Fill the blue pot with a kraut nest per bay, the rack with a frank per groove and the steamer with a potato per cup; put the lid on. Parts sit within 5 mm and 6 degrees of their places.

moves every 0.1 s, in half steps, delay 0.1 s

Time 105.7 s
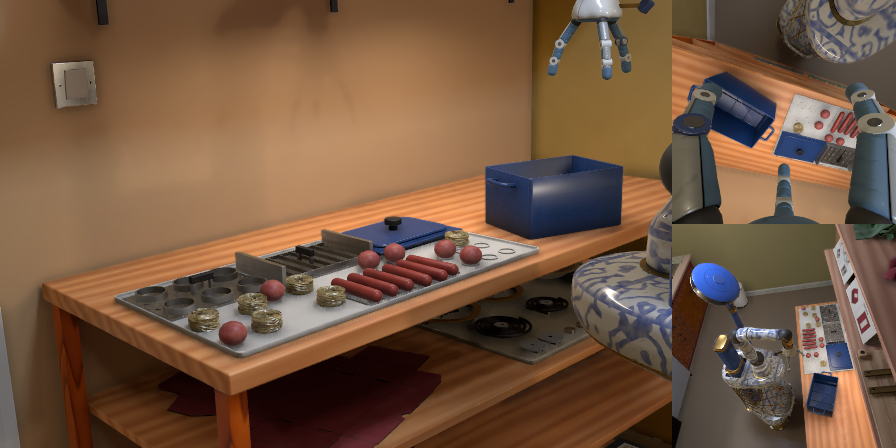C515 R620542673500600500414500449142t500418647i571541647m429541647e657495603

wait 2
R500502500e503490500
Re504480498
Re504472498
Re505468496
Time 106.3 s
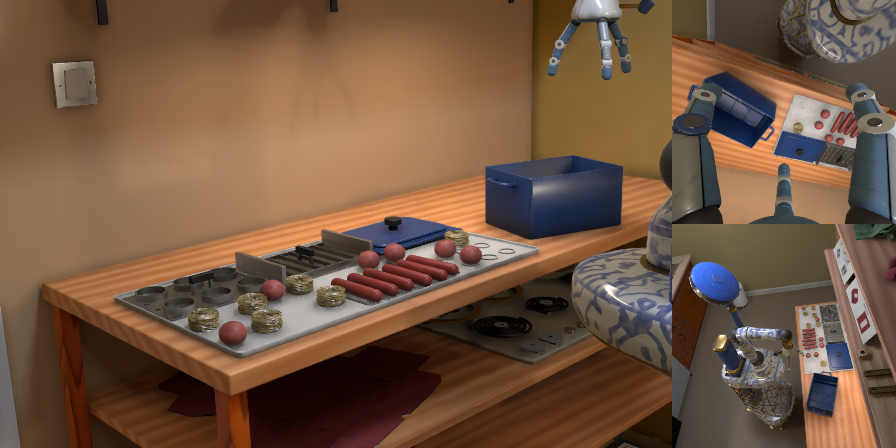C515 R620542673500600500414500449142t500418647i571541647m429541647e657493603

Re504466498
Re504466498
R500498500e504470498
Re503476500
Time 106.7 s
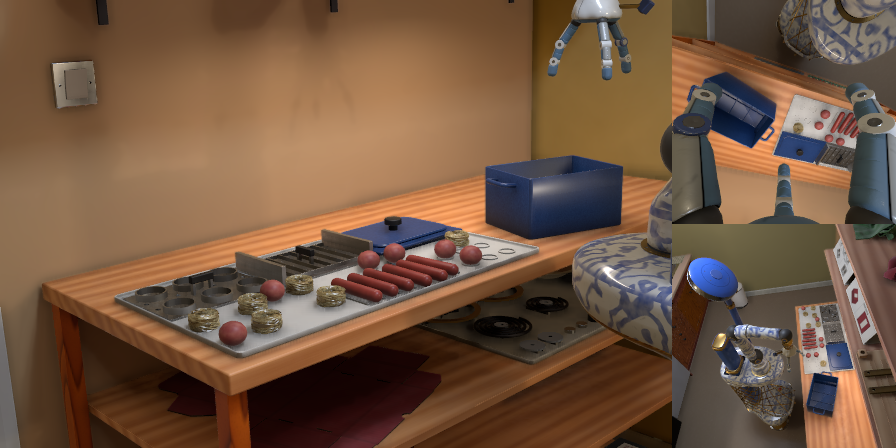C515 R620542673500600500414500449142t500418647i571541647m429541647e658485602

hold
hold
hold
hold
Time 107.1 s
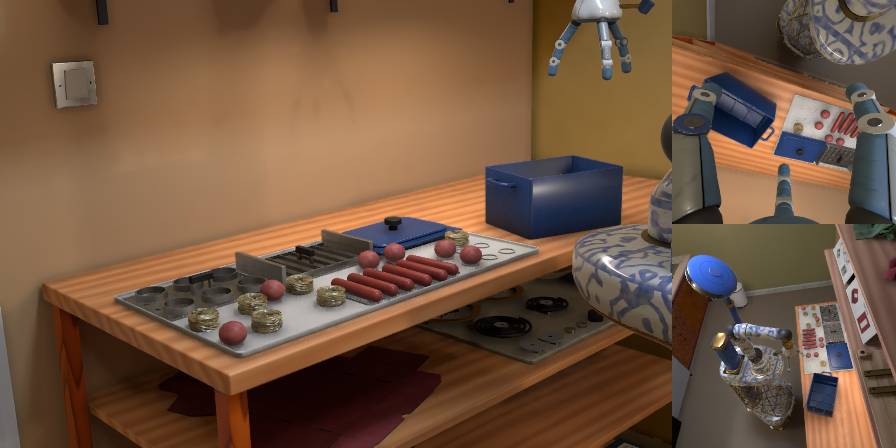C515 R620542673500600500414500449142t500418647i571541647m429541647e658482602

hold
Rt500498499i502501499m498501499
Rt500491495i508505495m492505495
Rt500482488i517510489m483510489
Rt500478484i521512485m479512485
Rt500482485i517510486m483510486
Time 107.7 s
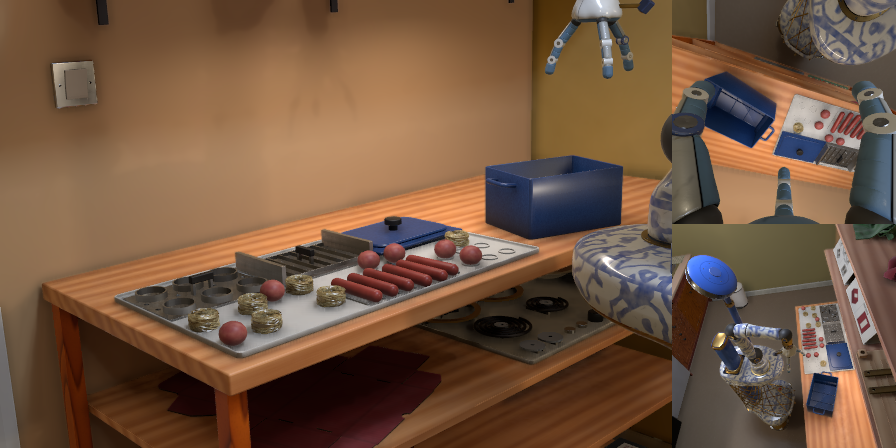C515 R619542673500600500414500449142t500409641i578545642m422545642e658482602

Rt500490491
hold
Ri502501498m498501498
hold
